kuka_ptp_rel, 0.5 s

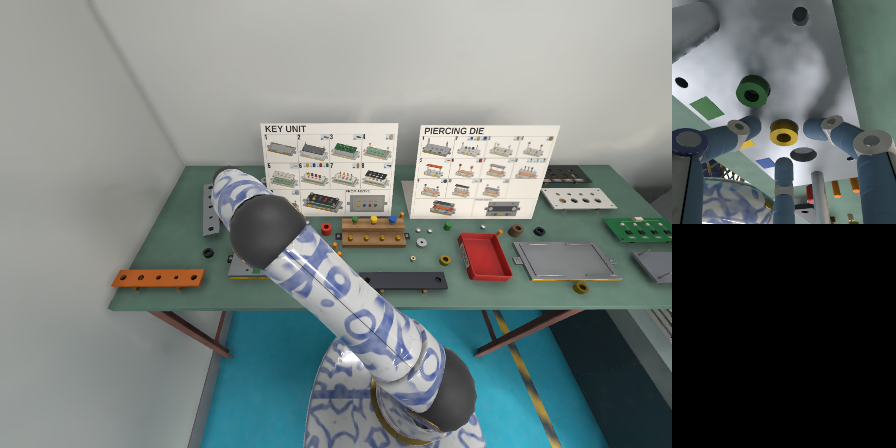R joints -61 50 -27 77 16 75 89, 411 330 44, -17 -26 -95, 57 -81 12, 41, tips 0 -31 147, 24 14 146, -23 13 146. Torso joints 520. Base. Camera 15 151 687, 61 0 -79, 0 -100 0

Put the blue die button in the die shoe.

PTP_REL {A1 2.79, A2 -4.70, A3 1.04, A4 -1.48, A5 -2.12, A6 1.18, A7 -8.94}
GRIP(49.3)
SET_thumb({thumb_x 0.0, thumb_y 1.3, thumb_z -1.1})
SET_index({index_x -2.1, index_y -1.0, index_z -0.9})
SET_middle({middle_x -3.7, middle_y 2.1, middle_z 0.6})
